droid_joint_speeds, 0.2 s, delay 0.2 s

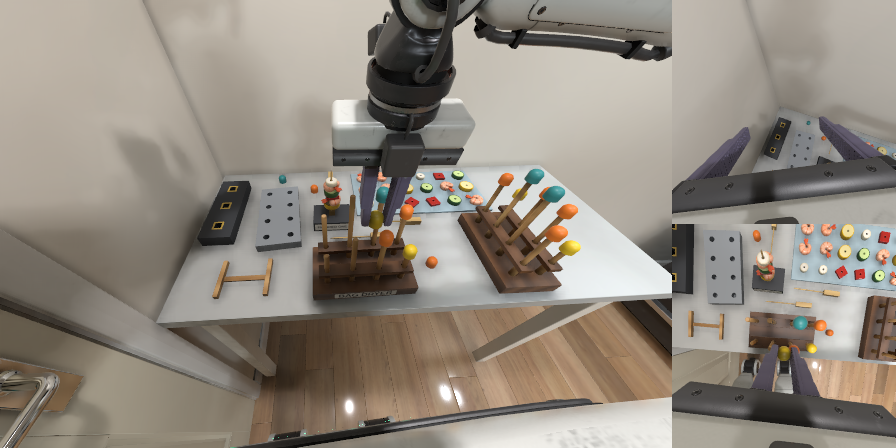R joints 117 32 -90 114 -71 94 -91, 383 -98 214, 14 -3 -99, -11 -99 1, 23. L joints 142 0 -125 38 117 -94 51, 611 155 483, 52 25 -82, 42 -91 0, 128. Torso joints 352. Camera 149 -9 460, 67 -8 -74, -11 -99 0

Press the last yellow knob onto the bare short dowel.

[-0.15, -0.38, -0.10, -0.13, -0.18, -0.18, 0.21, 1.00, 0.00, -0.01, 0.00, -0.01, 0.00, 0.00, 0.00, 0.00, 0.000]
